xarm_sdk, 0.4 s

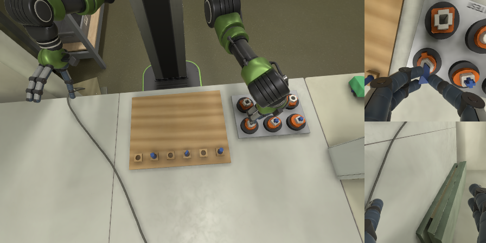R 460 -317 255, 82 -21 -53, 51 -13 85, 126, tips 0 -75 146, 12 74 147, -12 74 147. L 538 356 109, 2 -8 -100, -22 97 -9, 7, tips 0 13 145, 12 -11 147, -12 -13 146. Base. Camera 771 99 742, -36 -3 -93, 7 100 -6
right.set_servo_cartesian([459.9, -316.5, 255.2, 121.7, -0.2, 75.6])
right.set_gripper_position(850)
right.move_thumb(0.0, -74.9, 145.6)
right.move_index(11.5, 73.7, 146.7)
right.move_middle(-11.5, 73.7, 146.7)
left.set_servo_cartesian([538.0, 356.3, 109.4, -175.1, 0.1, -167.4])
left.set_gripper_position(51)
left.move_thumb(0.0, 12.6, 144.8)
left.move_index(11.5, -10.9, 146.6)
left.move_middle(-11.5, -13.2, 146.3)
base.move(0.0, 0.0, 0.0)

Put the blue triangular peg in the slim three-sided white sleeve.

right.set_servo_cartesian([459.8, -316.3, 255.3, 121.8, -0.2, 75.6])
right.move_index(11.5, 73.6, 146.8)
right.move_middle(-11.5, 73.6, 146.8)
left.set_servo_cartesian([537.8, 356.8, 103.3, -175.0, 0.1, -166.4])
left.set_gripper_position(0)
left.move_thumb(0.0, 4.8, 141.9)
left.move_index(11.5, -3.3, 143.9)
left.move_middle(-11.5, -6.2, 143.3)
